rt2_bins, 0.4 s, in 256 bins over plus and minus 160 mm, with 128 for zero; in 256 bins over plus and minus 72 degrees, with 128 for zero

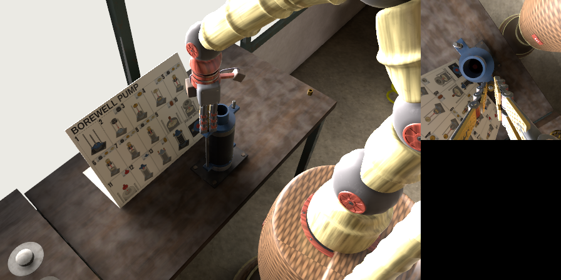R 444 -56 265, 0 0 -100, -72 69 0, 16. Base. Camera 82 470 1060, 33 -49 -81, -84 -55 -1

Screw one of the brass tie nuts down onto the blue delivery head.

0 129 128 128 129 128 46 255 128 128 128
